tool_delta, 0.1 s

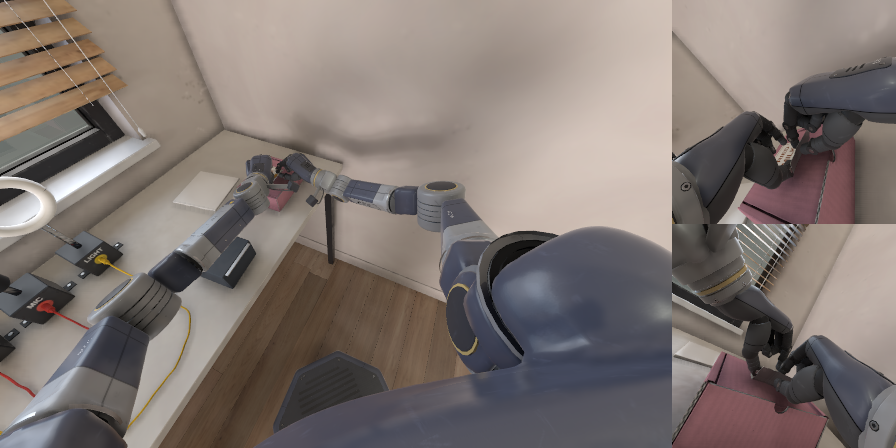R -190 519 605, -75 57 35, -44 -81 38, 0, tips 16 39 124, 18 54 125, 7 45 63, -10 43 56, -22 42 51. L -221 520 601, -7 82 57, 11 58 -81, 13, tips 14 -30 122, 15 -73 125, 6 -44 74, -10 -40 66, -22 -39 60. Base. Camera 606, 0 80 60, 100 0 0

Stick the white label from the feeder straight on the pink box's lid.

R500503502500500500500t501499499i500503500m500500500r500500500l500500500 L500504508500500500515t502516503i500500500m499500500r500499500l500500500 B500500500
